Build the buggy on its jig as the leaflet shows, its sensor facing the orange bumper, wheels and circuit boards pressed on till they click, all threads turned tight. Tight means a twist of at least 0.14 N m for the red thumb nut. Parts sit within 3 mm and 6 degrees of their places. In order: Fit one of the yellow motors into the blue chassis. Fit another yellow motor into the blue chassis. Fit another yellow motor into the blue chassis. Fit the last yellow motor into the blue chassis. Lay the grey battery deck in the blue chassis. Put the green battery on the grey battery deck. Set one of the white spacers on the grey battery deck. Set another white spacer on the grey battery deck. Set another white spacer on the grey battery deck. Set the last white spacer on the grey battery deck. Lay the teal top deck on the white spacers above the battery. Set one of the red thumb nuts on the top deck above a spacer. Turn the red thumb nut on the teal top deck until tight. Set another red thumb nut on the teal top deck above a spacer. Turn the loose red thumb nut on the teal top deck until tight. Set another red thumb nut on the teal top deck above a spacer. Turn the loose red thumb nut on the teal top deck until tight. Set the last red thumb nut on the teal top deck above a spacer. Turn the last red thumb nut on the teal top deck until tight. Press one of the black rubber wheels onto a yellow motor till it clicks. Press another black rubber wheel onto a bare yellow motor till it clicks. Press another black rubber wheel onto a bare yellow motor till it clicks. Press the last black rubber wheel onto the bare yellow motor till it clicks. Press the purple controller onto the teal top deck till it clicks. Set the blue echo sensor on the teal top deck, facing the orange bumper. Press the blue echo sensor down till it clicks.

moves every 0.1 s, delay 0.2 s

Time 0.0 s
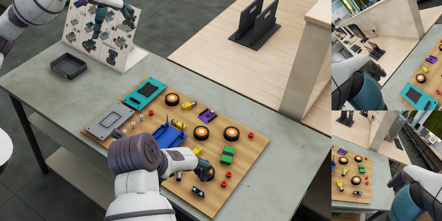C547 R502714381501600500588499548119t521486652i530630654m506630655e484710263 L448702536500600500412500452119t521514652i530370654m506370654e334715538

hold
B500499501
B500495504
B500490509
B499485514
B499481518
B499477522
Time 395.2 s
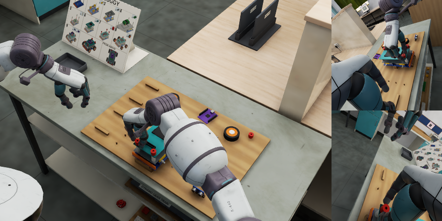C547 R469760455500600498433501574012t520533654i526575656m509555587e544721341 L418737476500600499401500489013t522466653i523419655m509445593e284717465

Rt495509500i504491499
Rt501511499i497490498
Rt505513498i493489497
Rt507508499i495493498
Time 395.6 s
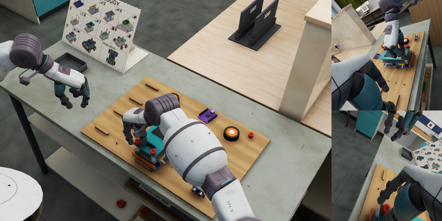C547 R469760455500600498433501574001t510540655i539566656m509555587e544721341 L418737476500600499401500489013t522466653i523419655m509445593e284717465

Rt507507499
Rt508507498i496494497
Rt508507498i495494497
Rt508508497i494494496
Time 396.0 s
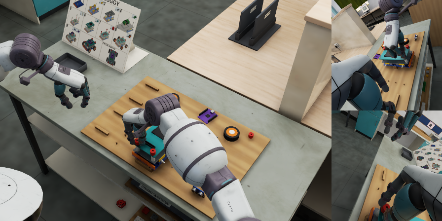C547 R469760455500600498433501574000t513541655i535565656m509555587e544721341 L418737476500600499401500489013t522466653i523419655m509445593e284717465

Rt509508497i494494497
Rt509509497i495493497
Rt508510497i496491497
Rt507511497i498491497
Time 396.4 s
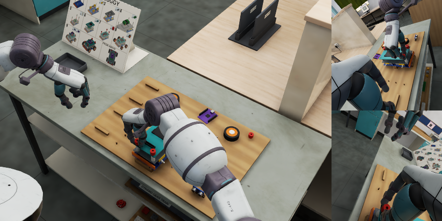C547 R469760455500600498433501574004t519538654i529569656m509555587e544721341 L418737476500600499401500489013t522466653i523419655m509445593e284717465

Rt502500499i498501500
Rt500498499i499504500
Rt499496499i499505499
Rt496497500i501504500
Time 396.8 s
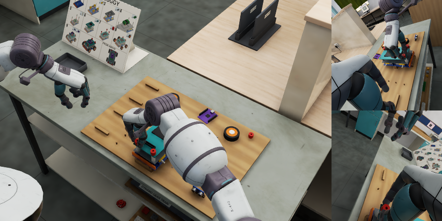C547 R469760455500600498433501574007t524536654i525571656m509555587e544721341 L418737476500600499401500489013t522466653i523419655m509445593e284717465

Rt490500500i507501500
Rt485505500i513496500
Rt486509500i514492500
Rt492509500i508492500
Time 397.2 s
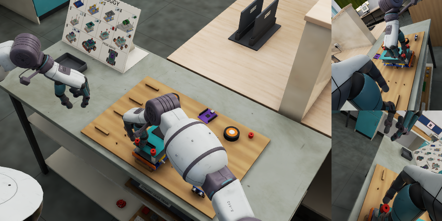C547 R469760455500600498433501574012t517533654i529575656m509555587e544721341 L418737476500600499401500489013t522466653i523419655m509445593e284717465

Rt500510499i500491498
Rt504512498i494489497
Rt506512498i493489497
Rt507508499i496494498
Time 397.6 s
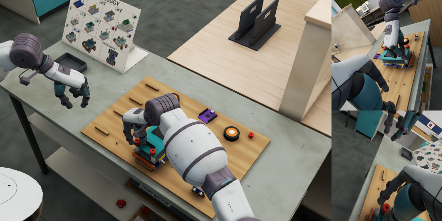C547 R469760455500600498433502574000t511541654i537564655m509555587e544721340 L418737476500600499401500489013t522466653i523419655m509445593e284717465

Ri496494498
Rt508507498i496495497
Rt509508498i495495497
Rt510508497i494494497
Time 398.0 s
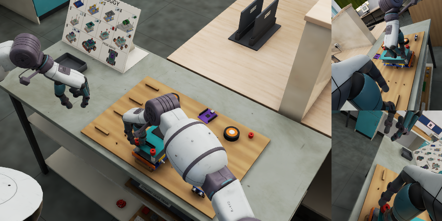C547 R469760455500600498433501574000t512541655i535565655m509555587e544721341 L418737476500600499401500489013t522466653i523419655m509445593e284717465

Rt510509497i494493497
Rt510510497i495492497
Rt509511497i497491497
hold
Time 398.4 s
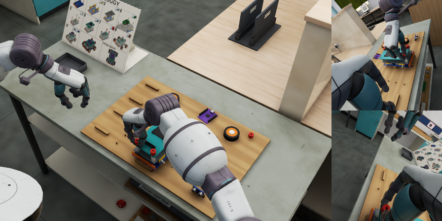C547 R469760455500600498433501574005t518537654i528569656m509555587e544721341 L418737476500600499401500489013t522466653i523419655m509445593e284717465

Rt502499499i498503500
Rt500496499i498505499
Rt498496499i499505499
Rt493498500i505502500
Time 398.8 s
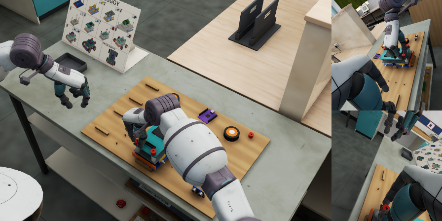C547 R469760455500600498433501574008t524536654i524572656m509555587e544721341 L418737476500600499401500489013t522466653i523419655m509445593e284717465

Rt487503500i512498500
Rt484508500i514494500
Rt489509500i510492500
Rt497509500i503492500
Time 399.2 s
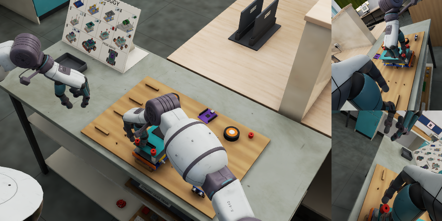C547 R469760455500600498433501574010t514534654i533574655m509555587e544721341 L418737476500600499401500489013t522466653i523419655m509445593e284717465

Rt502512499i496490498
Rt506513498i494488497
Rt507508499i495493498
hold
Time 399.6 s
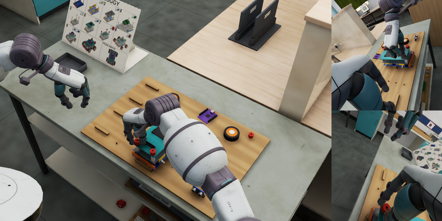C547 R469760455500600498433502574000t511542655i537564655m509555587e544721340 L418737476500600499401500489013t522466653i523419655m509445593e284717465

Rt507506498i495495497
Rt509507498i495495497
Rt509507497i494495496
Rt510508497i494494497
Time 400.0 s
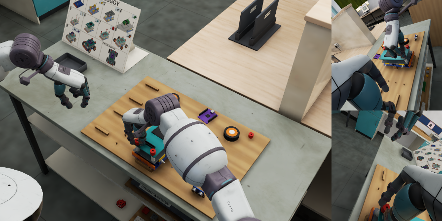C547 R469760455500600498433501574000t513541654i534565655m509555587e544721341 L418737476500600499401500489013t522466653i523419655m509445593e284717465

Rt510509497i495493497
Rt510510497i496492497
hold
Rt504510497i499492497
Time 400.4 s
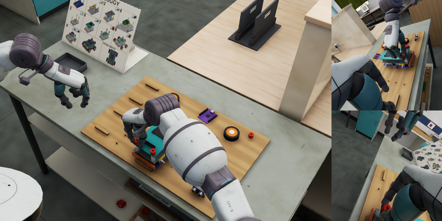C547 R469760455500600498433501574004t519538654i527569655m509555587e544721341 L418737476500600499401500489013t522466653i523419655m509445593e284717465

Rt502503499i499499499
Rt502497499i499505500
Rt502496500i499507501
hold
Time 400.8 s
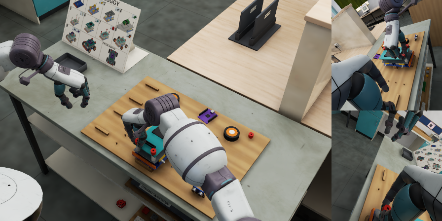C547 R469760455500600498433501574006t522537654i525570655m509555587e544721341 L418737476500600499401500489013t522466653i523419655m509445593e284717465

Rt499498500i500502500
hold
Rt498499500
Rt500501500i500502500m500500501
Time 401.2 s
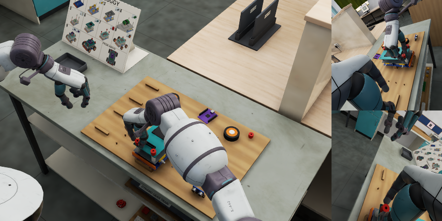C547 R469760455500600498433501574012t523533653i524576655m509555587e544721341 L418737476500600499401500489013t522466653i523419655m509445593e284717465

Rt499503500i499504500m500499505
hold
Ri499503500m500499504
Ri499502500m500500502 L503501501
L508502503500501500500t499500500i500499500
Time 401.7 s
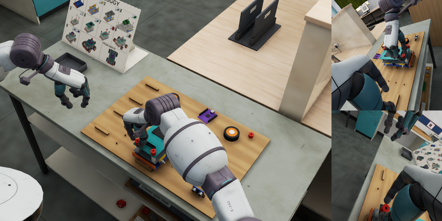C547 R469760455500600498433501574011t522535653i523579655m509554591e544721341 L418737476500600499401500489013t522466653i523419655m509445593e284717465

L515503505500503500500
L521504507500504500500
L527506509500505500500
Rt499501500 L531507511500506500500
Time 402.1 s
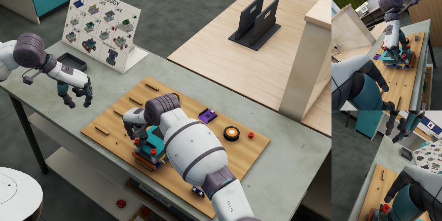C547 R469760455500600498433501574012t522535653i523580655m509554593e544721341 L421738477501600499400500491014t521466653i523418655m509445593e286717467

L532507511500506500500e530495514
L533507511500506500500e530495513
L532506510501506499500e531496512
L532507511501506499500e532499512
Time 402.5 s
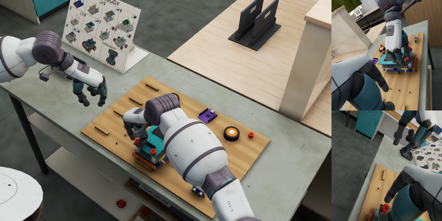C547 R469760455500600498433502574012t521535654i523581655m509554593e544721341 L433741481500600499400500499014t521466653i523418655m509445593e298715473

Rt500501499 L532506512501506499500e531499511
R500500500 L532507511500506499500e532500510
L532507510500506500500e532500509
L533506510500506500500
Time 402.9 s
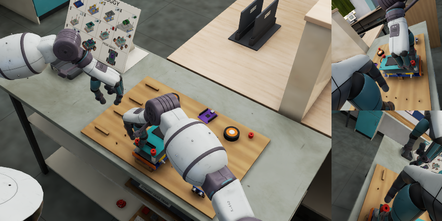C547 R469760455500600498433501574012t521535653i523581655m509554593e544721341 L447743486500600499400500508014t521466653i523418655m509445593e312714478

L533507511501506500500
L533508510501506499500
L536509503501506499500
L540511495500506499500e537500504
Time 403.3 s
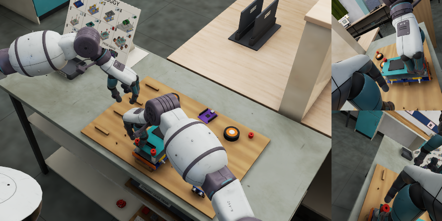C547 R469760455500600498433501574012t521535653i523581655m509554593e544721340 L462746491500600499402500518014t521466653i523418655m509445593e330715482

Rt500501500 L544514483500505500500
L545516474501505500500
L543517470501505500500e539505501
Rt500501501 L538515472501504499500e534503500
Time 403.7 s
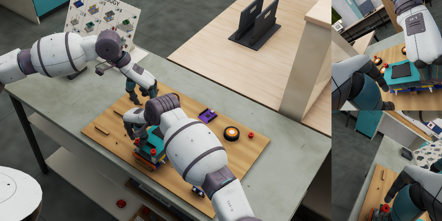C547 R469760455500600498433502574012t521535653i523581655m509554593e544720340 L477750488500600498403500525014t521466653i523418655m509445593e343715484

L527512478500503499500e524501499
L517509485500502499500
Rt501500500 L508509493
L502515497
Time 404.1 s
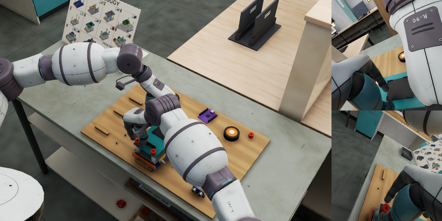C547 R469761455500600498433501574012t521535654i523581655m509554593e544721341 L493757477500600499405500531014t521466653i523418655m509445593e357717484

L501513500
Rt500501499 L500509501
L499509501
hold
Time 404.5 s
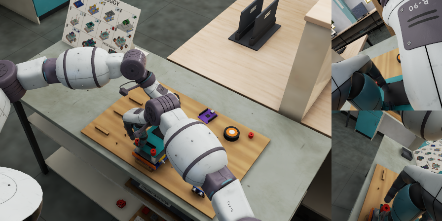C547 R469760455500600498433501574012t522535654i523581655m509554593e544721341 L495761475501600499405501532013t521466653i523419654m509445593e359719484

L500509501
Rt500499500 Li499498501
Li499497501
hold
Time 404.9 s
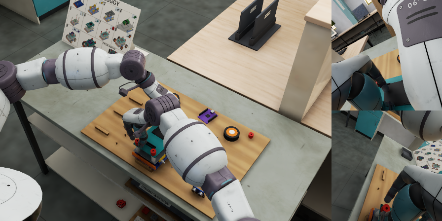C547 R469760455500600498433501574012t522535653i523581655m509554593e544721340 L495761475502600499405502532013t521466653i523420654m509445593e359719484

Li499496501
R501501502
Li499495501
hold
Rt500501500
hold
L500510501i499494501
L500511501
L499512501i499494502
Rt499501500
L500513501i499493502
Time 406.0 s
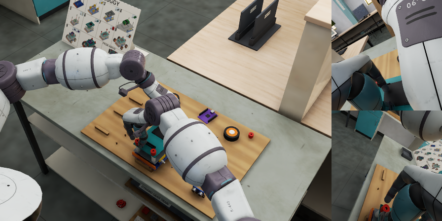C547 R469760455500600498433501574012t522535653i523581655m509554593e544721341 L495761475502600499405502532013t521466653i523419654m509445593e358720484

hold
L500514501
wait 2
R502501501502504502500 Li499492501
R503501500504507503500
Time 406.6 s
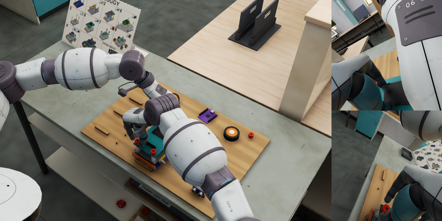C547 R469760455500600498433501574012t521535653i523581655m509554593e544721341 L495761475503600499405503532013t521466653i523419655m509445593e358720484

R504502499505509503500t500502500
R503502499504509503500t500501500
hold
R502501501501502501500t500499500 Li498492502
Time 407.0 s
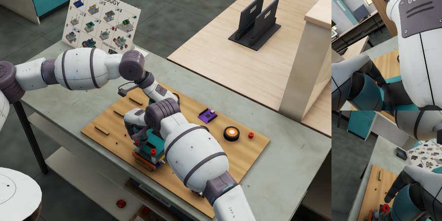C547 R469760455497600503440496580012t521536653i523581655m509554593e545722337 L495761475503600499405503532013t521466653i523419654m509445593e358720484

hold
Rt501504500i501495500 Li498491502
Rt501505500i501493500
Rt500505500i501493500
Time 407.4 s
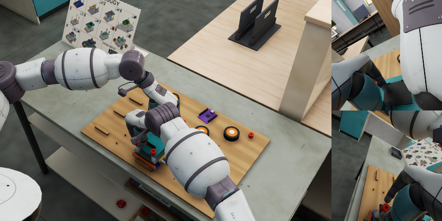C547 R470760454496600506444493583012t521536653i523581655m509554593e546722334 L495761475503600499405503532013t521466653i523419655m509445593e358720484

Rt500499500i501493500
Rt500506498i501493498
Rt502521493i503479492m500500497
Rt504535487i506468485m500499496
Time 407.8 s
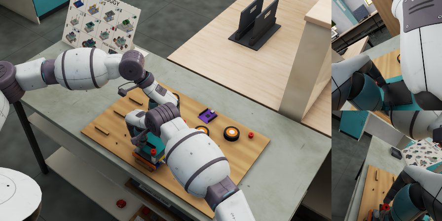C547 R470760454496600506444493582006t521538654i524574656m509554593e546722334 L495761475503600499405503532014t521466653i523419655m509445593e358720484

Rt504538484i507464482
Rm500500496 Li498490502
Ri507464482m500500496
Rt505537484m500500496
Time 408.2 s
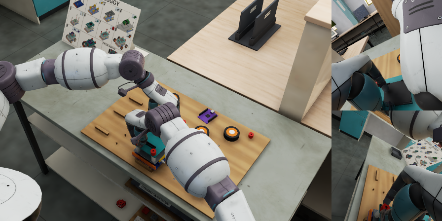C547 R470760454496600506444493583002t522540653i524572655m509554589e546722334 L495761475503600499405503532014t521466653i523419655m509445593e358720484

Rm500500496
hold
Rm500500496
hold
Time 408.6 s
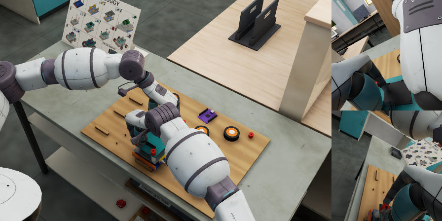C547 R470760454496600506444493583002t521541653i524572655m509554584e546722334 L495761475503600499405503532014t521466653i523419655m509445593e358720484

Rm500501497 Li498489501
hold
R502502502
Rm500501499
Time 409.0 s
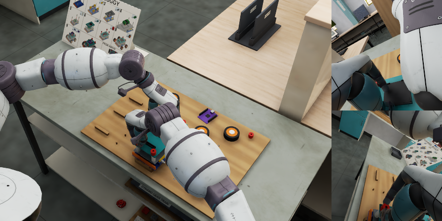C547 R470760454496600506444493583003t522541653i524572655m509555580e546722334 L495761475503600499405503532014t521466653i523418655m509445593e358720484

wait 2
R501502502500506500500
R501502501500513500500
R501502501500516500500e500486495
R502502502500517500500
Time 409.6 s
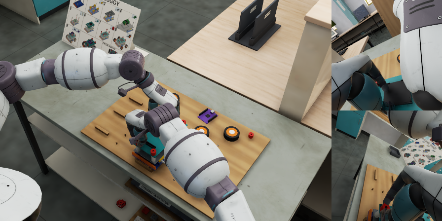C547 R470760454496600506449493586003t521541653i525572655m509556579e546722334 L495761475503600499405503532014t521466653i523418654m509445593e358720484

R502502502500517500500
R502502502500517500500
R503502502500517500500t510537485
R503502502500517500500
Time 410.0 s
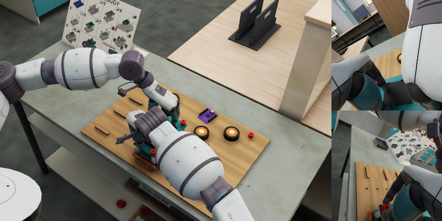C547 R470760454498600507471493596002t517541652i525572655m509556579e546717332 L495761475503600499405503532014t521466653i523418655m509445593e358720484

R503502502499517500500t513537485e497489505 Li498490502
R503502502499517499500
R503502502500517499500t516537485
R503502501500517499500
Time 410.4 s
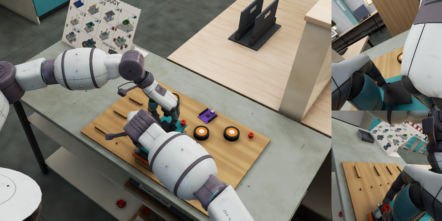C547 R469760454499600507495493600002t514541652i526571655m509556579e545714334 L495761475503600499405503532014t521466653i523418655m509445593e358720484

R504502501499517500500
R503502501499517500500t518537484i505466483
R503502501499518499500e493489514
R503502501499517499500
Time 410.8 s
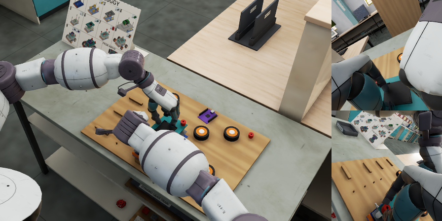C547 R469760455501600507521493597001t514541652i526571655m509556579e543711339 L495761475503600499405503532014t521466653i523418655m509445593e358720484

R503502501500511499500t519537484
hold
Rt520538484i505467483 Li499491502
hold
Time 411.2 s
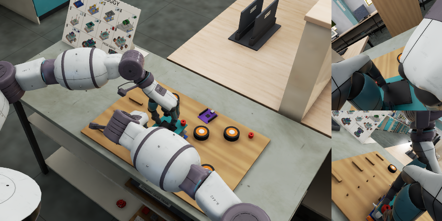C547 R470760455502600507536492593002t514541652i526571655m509556579e541708342 L495761475503600499405503532014t521466653i523418655m509445593e358720484

Rt521538483
hold
hold
Rt521538483
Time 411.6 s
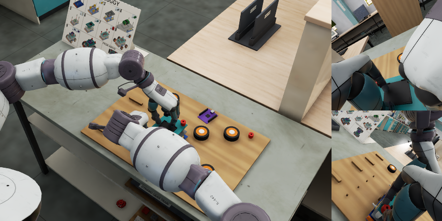C547 R470760455503600507536492593002t515541652i526571655m509556579e541708343 L495760475503600499405503532014t521466653i523418655m509445593e358720484

hold
hold
Rt522539483
hold
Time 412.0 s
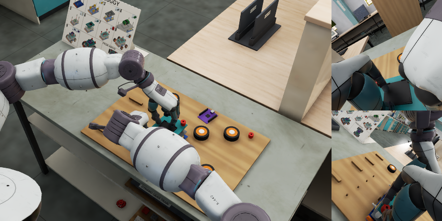C547 R470760455503600507536493593002t516541652i526571655m509556579e541708343 L495760475503600499405503532014t521466653i523418655m509445593e358720484

hold
Rt512521494i502482493 Li498489501
Rt499500500i500499500
Ri500501500
Rt501500500
Rt502500500i500500499
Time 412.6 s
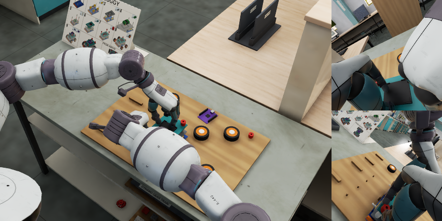C547 R470760455503600507536493593005t515539653i526573655m509556579e541708343 L495761475503600499405503532014t521466653i523418655m509445593e358720484

Rt502499500i500500499
Rt501495499i499504499m500500501
Rt504493500i498508500m500499506
Rt505495500i497509500m500498509
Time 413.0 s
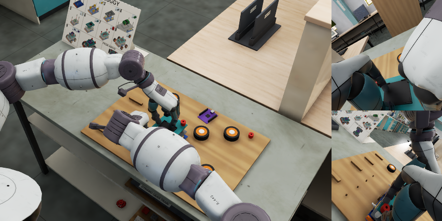C547 R470760454503600507537493593007t516538653i526574655m509556579e541708343 L495761475503600499405503532014t521466653i523418655m509445593e358720484

Rt504499501i498505501m500498509
Ri499501500m500500507
Rt501502500m500500503
Rm500500503
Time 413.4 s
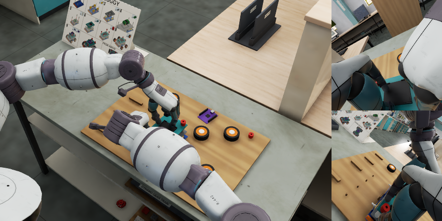C547 R470760454503600507537493593015t521533653i523583655m509554588e541708343 L495761475503600499405503532014t521466653i523418655m509445593e358720484

Ri500499500m500500502
hold
R501498501 L501511501
R501491501 L501507501
R504484500t500496500i499504500 L500498501
R508481496e501489490 L499487501e503496499
